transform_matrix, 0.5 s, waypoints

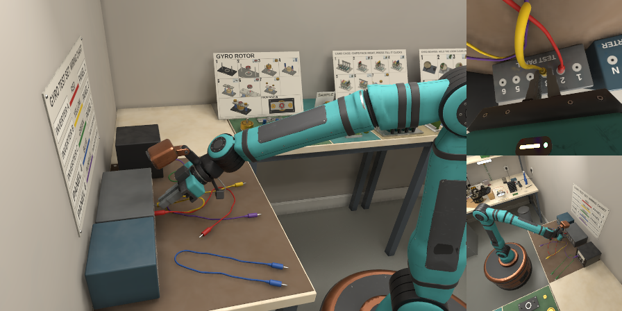R 785 -143 63, 77 17 -62, -21 98 0, 12. Base. Camera 638 604 663, -4 -86 -51, -100 3 4
matrix: -0.606 -0.211 0.767 0.785 -0.130 0.977 0.167 -0.143 -0.785 0.001 -0.620 0.063; gripper: 0.012
base: 0.000 0.000 0.000

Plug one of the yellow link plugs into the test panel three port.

matrix: -0.603 -0.212 0.769 0.798 -0.130 0.977 0.167 -0.140 -0.787 0.001 -0.617 0.062; gripper: 0.001
